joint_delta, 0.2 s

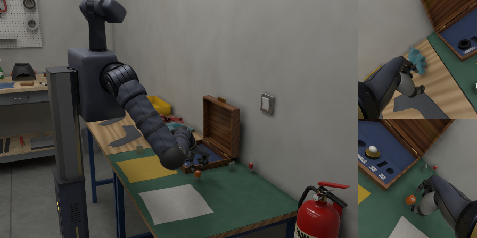R joints 20 43 -57 114 9 -65 58, 449 -162 893, 0 0 -100, 99 11 0, 26, tips 15 19 124, 15 75 126, 6 44 74, -10 40 66, -21 39 59. L joints -27 57 16 124 45 -60 23, 410 400 1007, 0 0 -100, -100 0 0, 26, tips 15 -19 124, 15 -75 125, 6 -44 74, -10 -40 66, -21 -39 60. Torso joints 851. Camera -332 -1385 1607, 46 83 -31, 88 -48 1

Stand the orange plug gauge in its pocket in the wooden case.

R486490496470480529504501t500500500i501500499m500500501r500500500l501500500 L500500500500500500500499t500499500i500499500m500500499r500500499l500500500
